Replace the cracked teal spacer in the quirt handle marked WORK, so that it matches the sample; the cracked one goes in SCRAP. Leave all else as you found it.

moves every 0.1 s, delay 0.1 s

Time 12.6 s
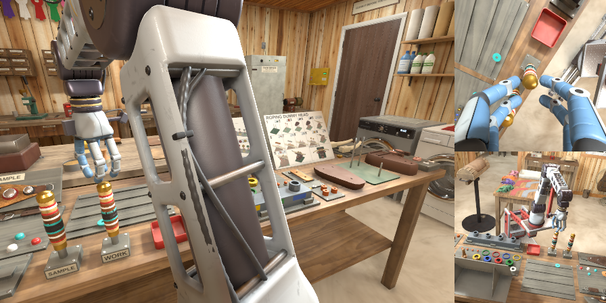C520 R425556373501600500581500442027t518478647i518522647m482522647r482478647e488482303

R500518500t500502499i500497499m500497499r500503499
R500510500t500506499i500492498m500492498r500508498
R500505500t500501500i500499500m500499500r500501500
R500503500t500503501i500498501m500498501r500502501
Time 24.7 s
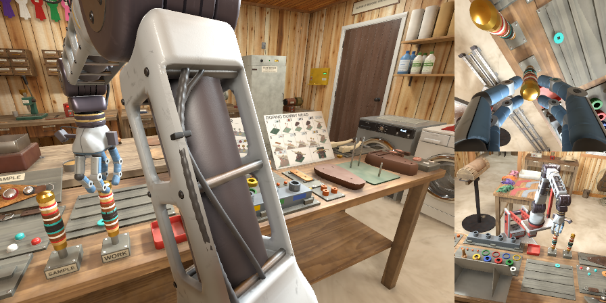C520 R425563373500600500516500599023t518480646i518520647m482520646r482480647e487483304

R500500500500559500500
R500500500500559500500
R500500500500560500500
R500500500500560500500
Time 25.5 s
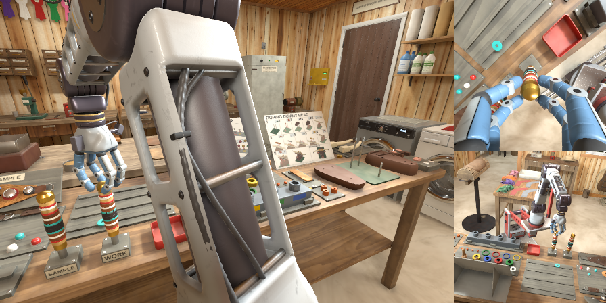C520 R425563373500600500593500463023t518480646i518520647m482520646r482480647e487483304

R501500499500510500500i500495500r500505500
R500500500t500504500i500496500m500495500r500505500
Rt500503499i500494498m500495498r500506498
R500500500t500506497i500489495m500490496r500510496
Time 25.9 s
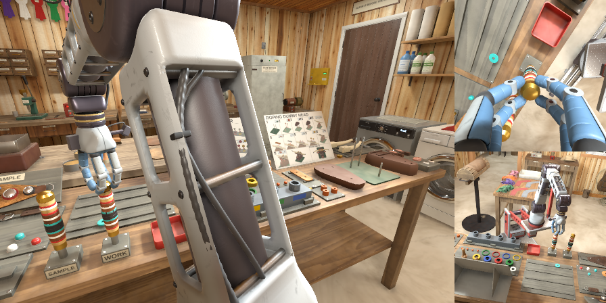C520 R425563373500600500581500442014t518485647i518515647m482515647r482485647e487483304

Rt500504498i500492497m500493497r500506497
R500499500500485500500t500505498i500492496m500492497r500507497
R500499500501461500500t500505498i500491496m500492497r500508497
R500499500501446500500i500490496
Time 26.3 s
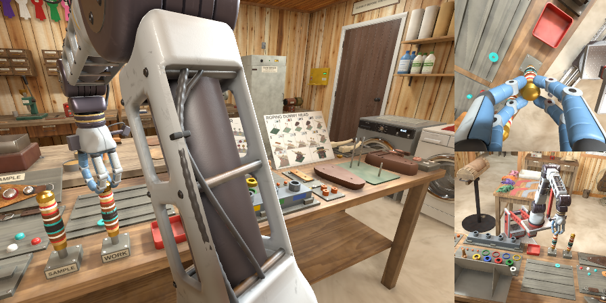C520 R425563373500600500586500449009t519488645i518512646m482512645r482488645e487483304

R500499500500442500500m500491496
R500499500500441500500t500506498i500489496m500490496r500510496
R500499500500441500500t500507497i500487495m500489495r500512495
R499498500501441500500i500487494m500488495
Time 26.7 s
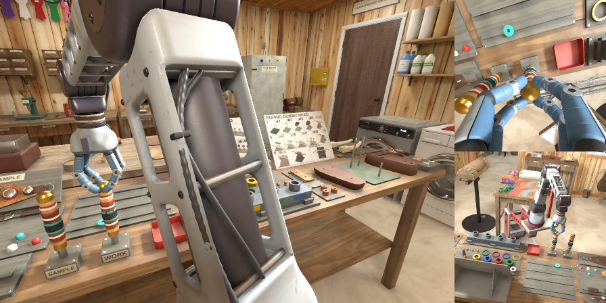C520 R425563373500600500595500530007t519489645i518511645m482511645r482489645e487483304

R499498500501441500500
R500498500500441500500
R500498500500441500500
R499498500500441501500
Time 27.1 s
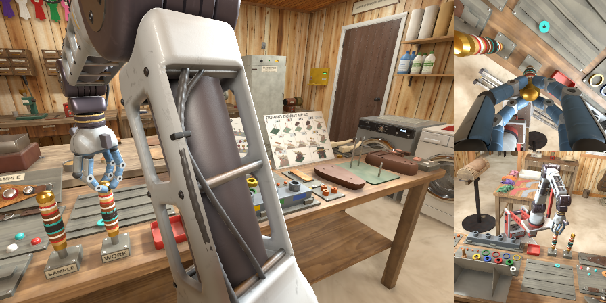C520 R425564373500600500537500593005t519489645i518510645m482510645r482489645e487483303

R499498500500441501500
R500498500500441500500
R500498500500441500500
R500498500500441500500
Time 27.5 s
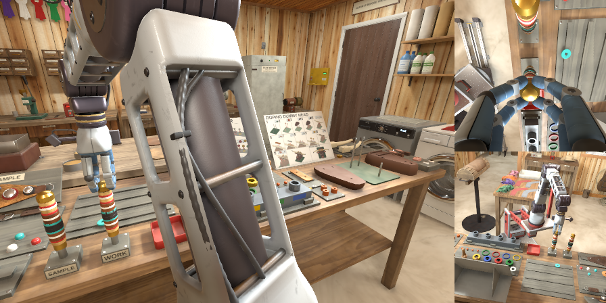C520 R425563373500600500451500587005t519489645i518510645m482510645r482489645e487483304

R500498499500441500500
R500498499501441500500
R500498500500441500500
R500498500500441500500
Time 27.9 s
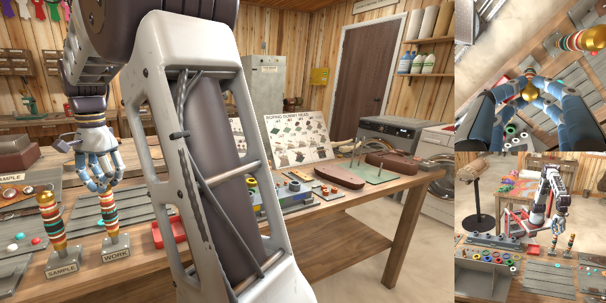C520 R425563373500600500402500517005t519489645i518510645m482510645r482489645e487483304

R500498500500441500500
R500498500500441500500t499508497i500486494m500488495r500514494
R500498500500441500500
R500498500500442501500
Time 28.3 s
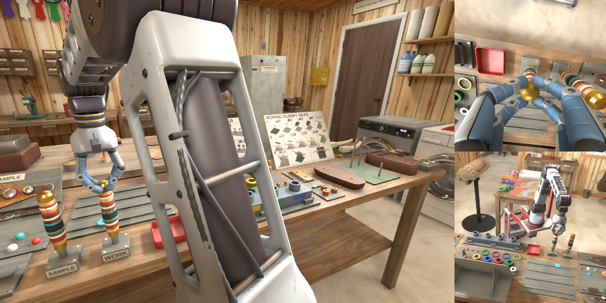C520 R425563373501600499424500435005t519490645i518510645m482509644r482489645e487483304

R500498500500442501500
R500498500501441500500
R500498500501441500500
R500498500500453500500t499505498i500488495m500490496r500511495
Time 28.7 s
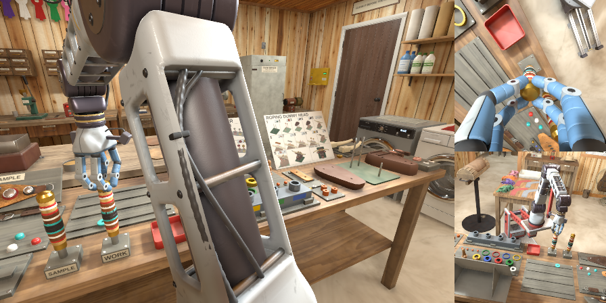C520 R425563373501600500502500400004t519490645i518510645m482509645r482490645e487483304

R500498501500472500500t499499500i500497499m500499499r500502499
R500498501500486500500t499492501i500507501m500508501r500493501
R500498500500493500500t499490501i500509501m500510501r500491501
R500499500500512500500t499490502i500509501m500510502r500490501
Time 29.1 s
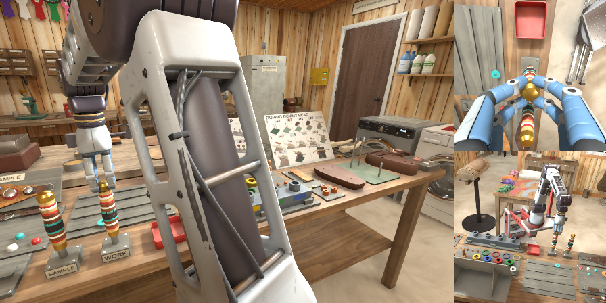C520 R425563373501600500549499413008t519488645i518512646m482512645r482488646e487483304

R500500500500538500500t500495501i500507500m500508501r500494501
R500501500500554500500t500499500i500502500m500502500r500498500
R500500500500559500500t500501500
R500500500500560500500
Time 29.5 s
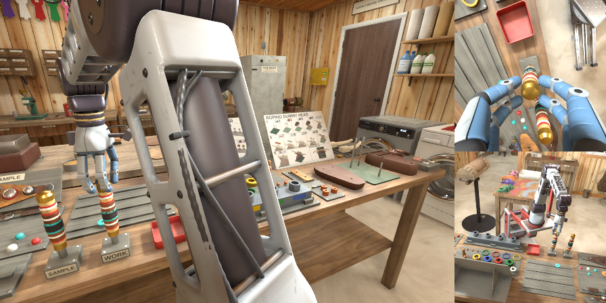C520 R425563373501600500505500400026t518479647i518521646m482522647r482480647e487483304

R500500500500560500500i500499500m500499500
R500501500499559500500
R500500500499559500500
R500500500500560500500
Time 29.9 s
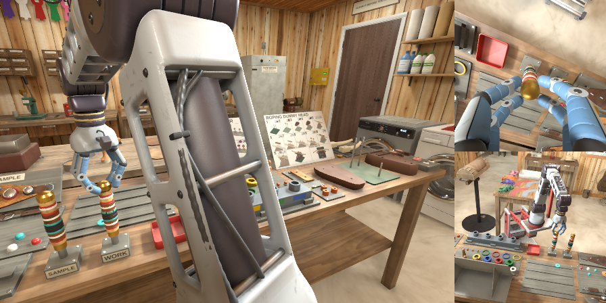C520 R425563373500600500425500434024t518480647i518520646m482520646r482480646e487483304

R500500500500560500500
R500500500500559500500
R500500500500559500500
R500500500499559500500
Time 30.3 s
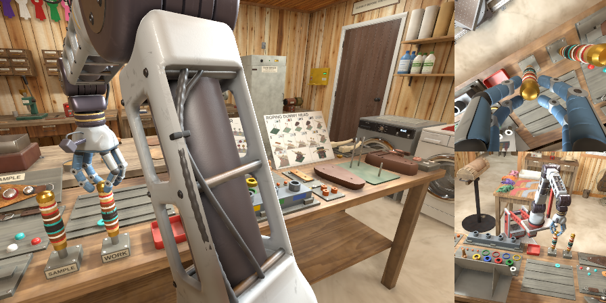C520 R425563373500600500401500517024t518480647i518520646m482520646r482480646e487483304

R500500500499560500500
R500500500500560500500
R500500500500559500500
R500500500500559500500
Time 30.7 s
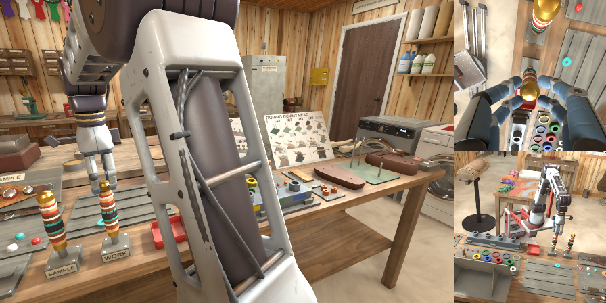C520 R425563373500600500452500588024t518480647i518520646m482520646r482480646e487483304

R500500500500559500500
R500500499500559500500
R500500500500560500500
R500500500500560500500
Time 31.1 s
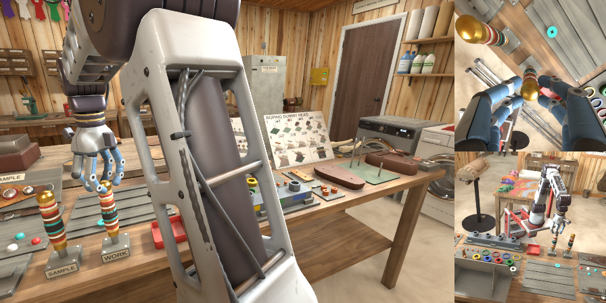C520 R425563373500600500538500593024t518480647i518520646m482520646r482480646e487483303

R500500500499559500500
R500500500499559500500
R500500500500560500500
R500500500500560500500
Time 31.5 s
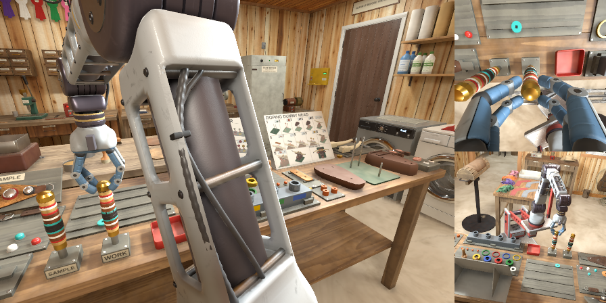C520 R425563373500600500596500528024t518480647i518520646m482520646r482480646e487483304

R500500500500559500500
R500500500500546500500t500504500i500497500m500497500r500503500
R500500500500525500500t500505500i500495500m500496500r500504500
R500500500500510500500t500505500m500496500
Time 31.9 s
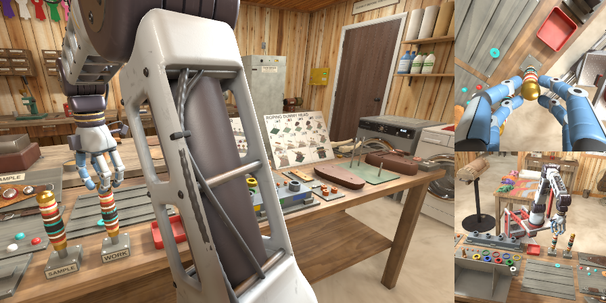C520 R425563373500600501586500449023t518481647i518519646m482520646r482480646e487483304

Rt500504500i500495500m500496500r500504500
Rm500496500r500504500
Rt500504499i500495499m500496499r500504499
Rt500507497i500491496m500491497r500508497
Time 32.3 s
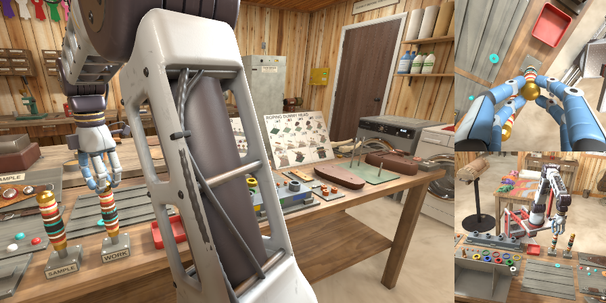C520 R425563373500600501581500442012t518486647i518515647m482515646r482485646e487483304

R500500500500485500500t500508496i500489495m500490496r500509496
R500500500500461500500t500508497i500488495m500489496r500510496
R500499500500446500500
R500499500500441500500t500507497i500488496m500490496r500510496
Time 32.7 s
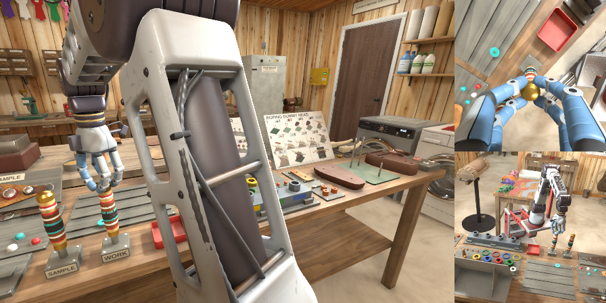C520 R425563373500600500594500466007t519489645i518512646m482512645r482488645e487483304

R500499500500441500500t500508497i500487495m500488495r500512495
R500499500501441500500t500509496i500485494m500487494r500514494
R500499500501441500500
R500499500500441500500t499507497i500487494m500489495r500512495
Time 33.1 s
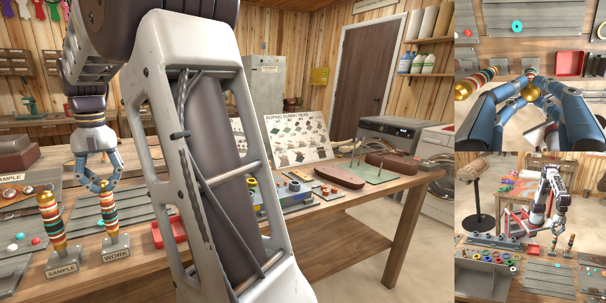C520 R425563373500600501586500551005t519491645i518512646m482511645r482488645e487483303

R500499500500441500500i500488495m500490496r500511496
R500499500500441500500t499506497i500489495m500491496r500510496
R500499500500441500500t499505498i500490496m500492497r500509497
R500499500500441500500
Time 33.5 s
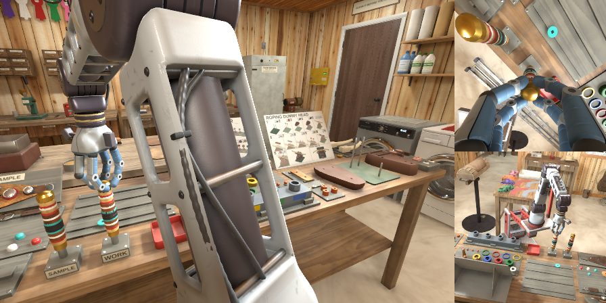C520 R425563373500600500515500599005t519490645i518511646m482511645r482488645e487483303

R500499500500441500500i500491496
R500499500500441500500m500492497r500509497
R500499500500442500500t499505498i500492497m500493497r500508497
R500499500500442500500
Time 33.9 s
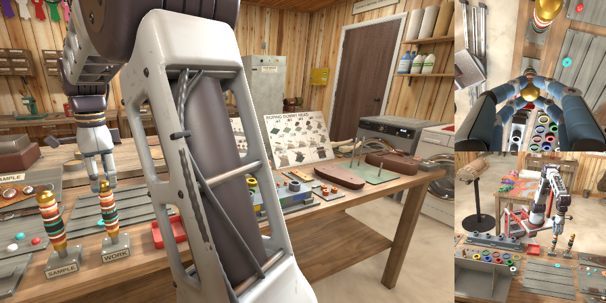C520 R425563373500600500433500574005t519490646i518511646m482511646r482488645e487483304

R500499500500441500500t499504498i500493497m500494497r500507497
R500499500500441500500m500495498r500507498
R500499500500441501500i500494498r500506498
R500499500500441501500i500493497r500507497
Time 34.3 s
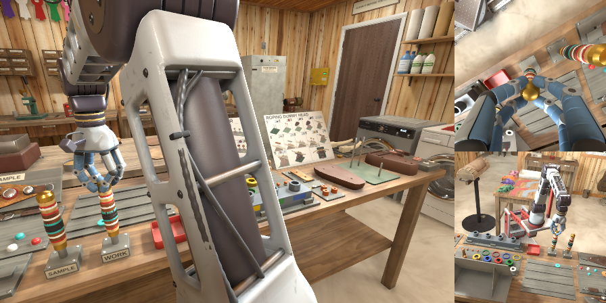C520 R425563373500600499400500496006t519490646i518511646m482512646r482488645e487483304

R500499500501441500500t500505498i500492497m500493497r500509497
R500499500501441500500m500492497
R499499500500441500500t500506498i500491497
R499499500500441500500
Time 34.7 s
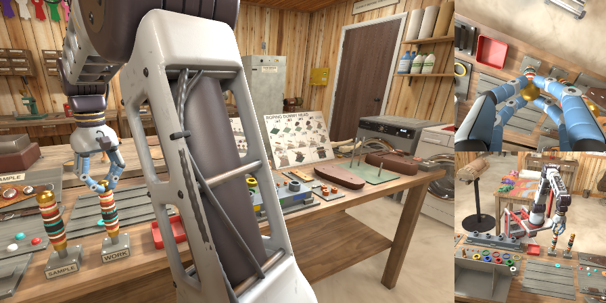C520 R425563373500600500440500420006t519490646i518512646m482512646r482488646e487483304

R500499500500441500500
R500499500500441500500t499503499i500493498m500495498r500506498
R499499500500453500500t500501499i500497499m500497499r500503499
R499499500500472500500t500500499i500500499m500499500r500501500
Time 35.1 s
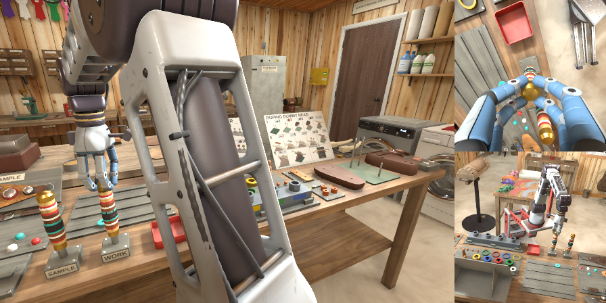C520 R425563373501600500524499403006t519490646i518512646m482512646r482488646e487483304

R500500500500486501500t500499500i500501500m500500499r500499500
R500500500500493501500m500501500
R500499500500512500500t500499500i500501500r500499500
R500500500500539500500t500498500i500501500m500502500r500498500
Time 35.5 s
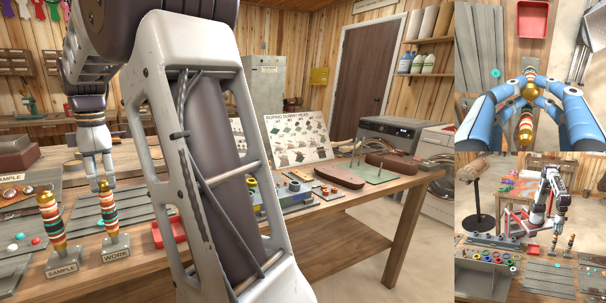C520 R425563373500600500551500414009t520489646i518514646m482513646r482486646e487483304

R500500500500555500500t500494500i500505500m500505500r500494500
R500500500500559500500t499492500i500507500m500507500r500492500
R500500500500559499500t499493500m500506500r500495500
R500500500499559500500t499497500i500503500m500502500
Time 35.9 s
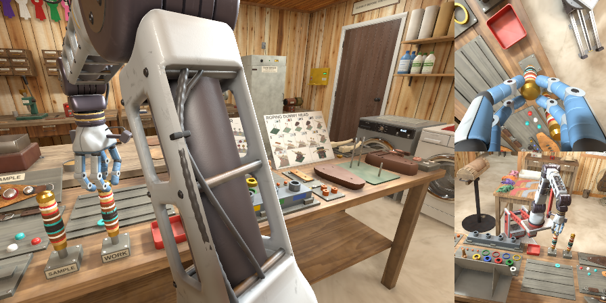C520 R425563373500600500482500402018t519483646i518518646m482518646r482482646e487483304

R500500500499559500500
R500500500500560500500i500499500
R500500500500560500500
R500500500500559500500
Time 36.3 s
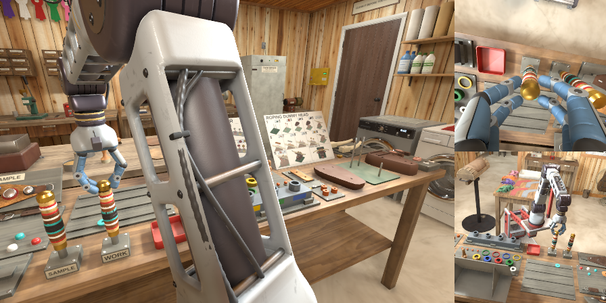C520 R425563373500600500412500452025t518480646i518521646m482520646r482480646e487483304

R500500500499559500500
R500500500499560500500
R500500500500560500500
R500500500500559500500
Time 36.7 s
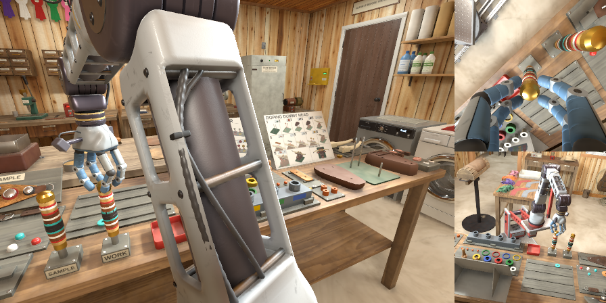C520 R425563373500600499408500539024t518480646i518520646m482520646r482480646e487483304

R500500500500559500500
R500500500500559500500
R500500500500559500500
R500500500499560500500
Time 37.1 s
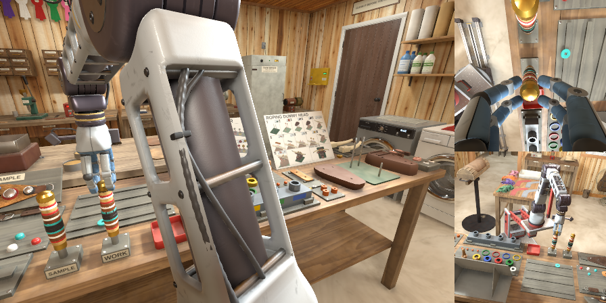C520 R425563373500600500472500596024t518480646i518520646m482520646r482480646e487483304

R500500500499560500500
R500500500500559500500
R500500500500559500500
R500500499500560500500
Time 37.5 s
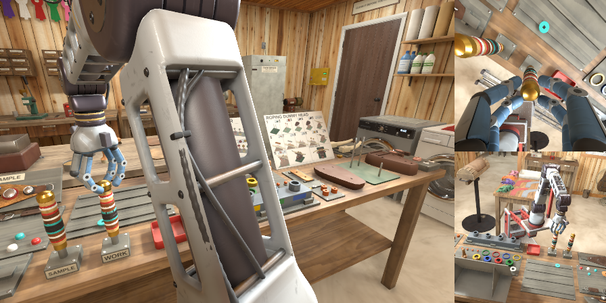C520 R425563373500600500557500582024t518480646i518520646m482520646r482480646e487483304

R500500500500560500500
R500500500500559500500
R500500500499559500500
R500500500499559500500t500499500r500499500
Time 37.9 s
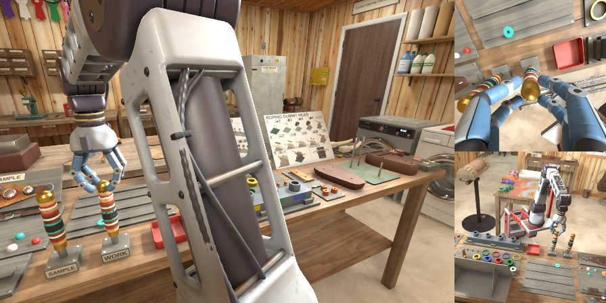C520 R425563373500600501600500506024t518480646i518520646m482520646r482480646e487483303

R500500500500546500500t500503500i500497500m500497500r500503500
R500500500500525499500t500504500i500495500m500496500
R500500500500510500500m500496500r500504500
R500501500500503500500t500504500i500495500m500496500r500504500
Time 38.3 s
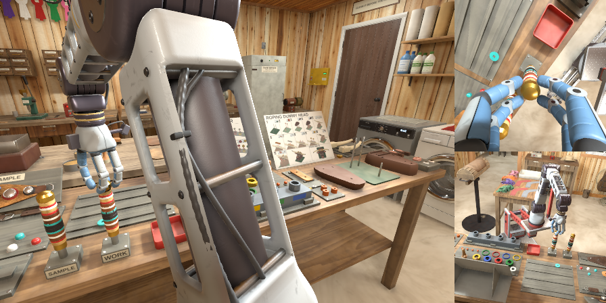C520 R425563373500600500583500444020t518482646i518518646m482518646r482481646e487483304

Rt500504500m500496500r500504500
Rr500504500
Rt500501500i500497499m500497499r500502500
R500500500500485500500t500504498i500492497m500492497r500506498
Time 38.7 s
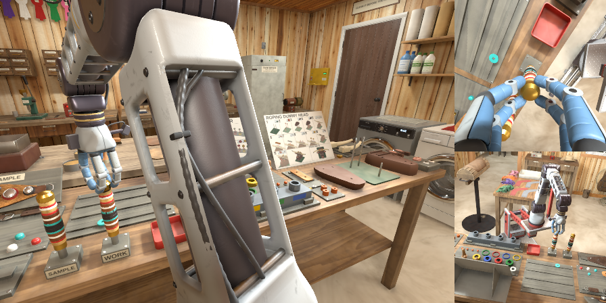C520 R425563373500600500581500442012t518486646i518514647m482515647r482485646e487483304

R500500500500461500500t500506497i500488495m500489495r500509496
R500499500500446500500
R499499500500442500500t500506498i500490496m500491497r500509497
R499498500500441501500t500507498i500489496m500490497r500510497
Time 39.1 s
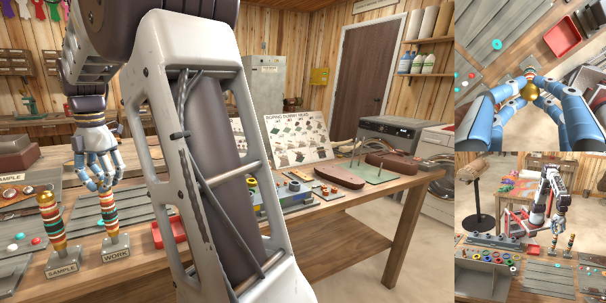C520 R425563373501600500599500487007t519488645i518511646m482511645r482488645e487483304

R499498500500441501500t500508498i500487495m500489496r500511496
R500499500501441500500t499508496i500484493m500486494r500512494
R500499500501441500500t499508496m500487494
R499499500500441500500t499506497i500487494m500489495r500510495
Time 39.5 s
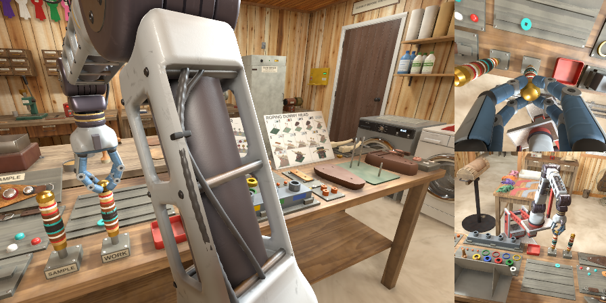C520 R425563373500600501573500568006t519489645i518511646m482511646r482489645e487483303

R499498500500441500500i500488495m500490496r500509497
R500498500500441501500t499507497i500486494m500488495r500511495
R500499500500441501500t499508497r500512495
R500499500500441500500
